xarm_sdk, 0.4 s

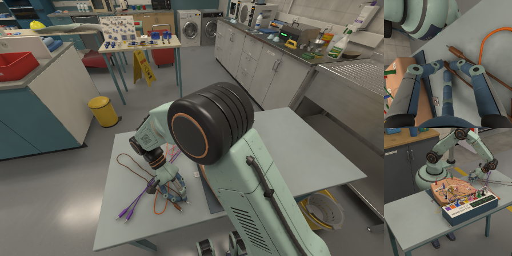R 254 187 16, -59 -39 -71, 58 40 -71, 13, tips 0 -18 147, 12 6 146, -12 5 146. Base. Head -13 46. Camera 56 192 587, 68 -16 -72, -22 -97 0
arm.set_servo_cartesian([253.9, 187.5, 16.1, -135.0, -0.2, 124.1])
arm.set_gripper_position(79)
arm.move_thumb(0.0, -18.0, 147.0)
arm.move_index(11.8, 5.6, 145.8)
arm.move_middle(-11.6, 5.3, 145.9)
base.move(0.0, 0.0, 0.0)
head.move(-12.9, 45.8)

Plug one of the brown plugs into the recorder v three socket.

arm.set_servo_cartesian([253.9, 187.5, 24.1, -135.0, -0.2, 124.1])
arm.set_gripper_position(0)
arm.move_thumb(0.0, -17.9, 147.0)
arm.move_index(6.7, 6.2, 143.8)
arm.move_middle(-6.2, 4.9, 144.0)
base.move(-0.1, 0.0, 0.0)
head.move(-12.8, 45.8)
